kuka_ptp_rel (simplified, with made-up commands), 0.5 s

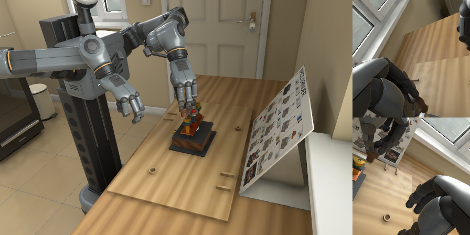R joints 137 108 -125 139 76 -68 67, 496 -280 209, 0 0 -100, 99 -16 0, 40, tips 17 19 124, 26 75 125, 6 75 124, -13 40 66. L joints 107 31 -81 85 86 -58 42, 608 -156 217, 1 0 -100, -77 64 -1, 7, tips 17 -34 123, 25 -59 124, 6 -56 123, -13 -40 67. Torso joints 585. Base. Camera 1003 -778 610, -48 71 -52, 85 53 -7

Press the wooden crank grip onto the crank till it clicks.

R: PTP_REL {A1 0.12, A2 0.30, A3 0.08, A4 0.37, A5 -0.09, A6 -0.26, A7 0.10}
R: GRIP(39.6)
L: PTP_REL {A1 0.67, A2 0.32, A3 0.93, A4 -0.19, A5 0.77, A6 -1.07, A7 -0.53}
L: GRIP(9.2)
L: SET_middle({middle_x 0.0, middle_y 3.3, middle_z -2.4})
